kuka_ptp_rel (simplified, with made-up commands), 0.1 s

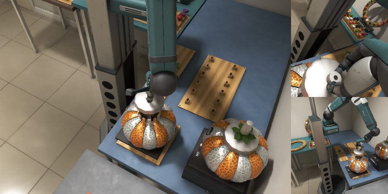R joints 62 49 98 71 -171, 224 -354 275, -9 -3 -100, -36 93 0, 10, tips 16 29 124, 15 63 125, 6 45 63. Torso joints 935. Base. Camera 419 -863 978, -23 56 -79, 92 38 0

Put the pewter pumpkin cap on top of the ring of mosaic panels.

GRIP(0.0)
SET_thumb({thumb_x -1.1, thumb_y 0.8, thumb_z 0.6})
